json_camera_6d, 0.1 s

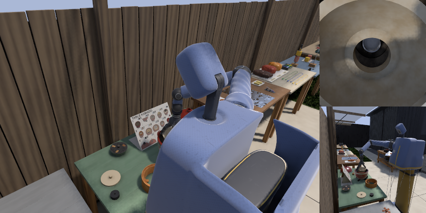R 117 228 1588, -3 86 51, -91 -23 33, 152, tips 0 -110 165, 15 106 168, -15 107 168. Base. Camera 1211, 3 -86 -51
{"arm": {"position": [0.117, 0.228, 1.588], "rotation": [-0.403, 0.455, -0.794, -0.915, -0.228, 0.334], "gripper": 0.152, "thumb": [0.000, -0.110, 0.165], "index": [0.015, 0.106, 0.168], "middle": [-0.015, 0.107, 0.168]}, "base": [0.000, 0.000, 0.000]}

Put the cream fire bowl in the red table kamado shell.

{"arm": {"position": [0.118, 0.230, 1.590], "rotation": [-0.403, 0.455, -0.794, -0.915, -0.228, 0.334], "gripper": 0.152, "thumb": [0.000, -0.086, 0.177], "index": [0.015, 0.087, 0.177], "middle": [-0.015, 0.084, 0.179]}, "base": [0.000, 0.000, 0.000]}
